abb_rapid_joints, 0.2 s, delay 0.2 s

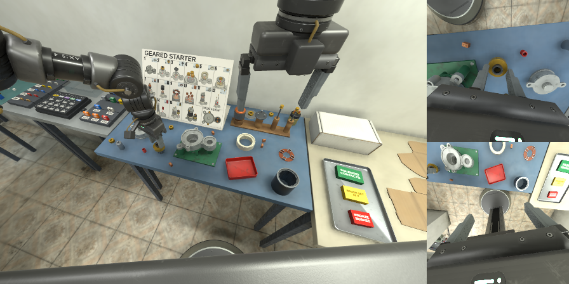R joints 161 17 -123 121 -46 54 -164, 364 -131 376, 0 0 -100, 0 -100 0, 110. L joints 109 21 -125 100 -60 13 129, 537 196 65, 0 0 -100, 61 79 0, 38. Torso joints 723. Base. Camera 126 -4 563, 62 -4 -78, -6 -100 0
T_ROB_R: MoveAbsJ [160.9,17.4,-122.6,121.2,-45.9,53.5,-164.3], vmax, fine, tool0;
T_ROB_R: g_MoveTo 110.0;
T_ROB_L: MoveAbsJ [108.6,21.2,-125.0,99.7,-59.7,12.6,129.0], vmax, fine, tool0;
T_ROB_L: g_MoveTo 38.0;
Set_torso [723.0];
Set_base [0.0,0.0,0.0];

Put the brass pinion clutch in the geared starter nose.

T_ROB_L: MoveAbsJ [108.2,21.2,-125.1,99.4,-59.5,12.3,128.9], vmax, fine, tool0;
T_ROB_L: g_MoveTo 18.0;
